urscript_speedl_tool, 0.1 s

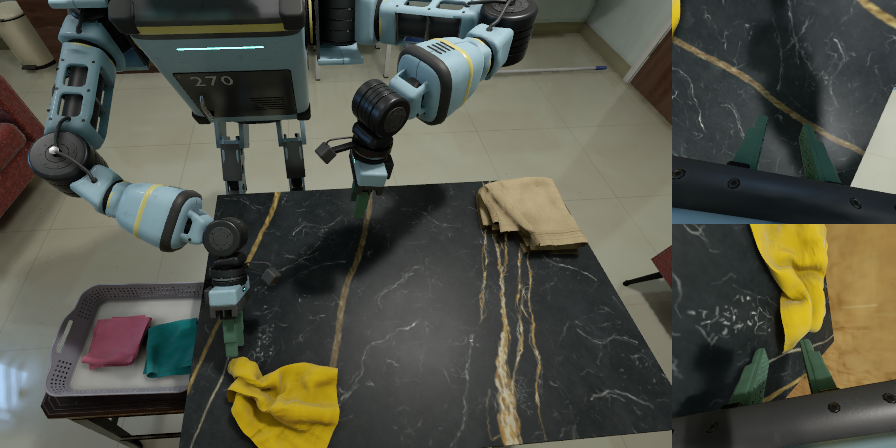R -185 681 204, 6 65 -76, 3 -76 -65, 37. L 49 549 445, -12 98 -13, -9 12 99, 37. Base. Camera 1471, 1 81 58, 100 -1 0

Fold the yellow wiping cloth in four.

speedl(in_tool([0.002, 0.007, 0.024, 0.00, 0.00, 0.00]), a=5) # right
rq_move(170) # right
speedl(in_tool([0.000, 0.000, 0.000, 0.00, 0.00, 0.00]), a=5) # left
rq_move(170) # left
set_base([0.000, 0.000, 0.00])
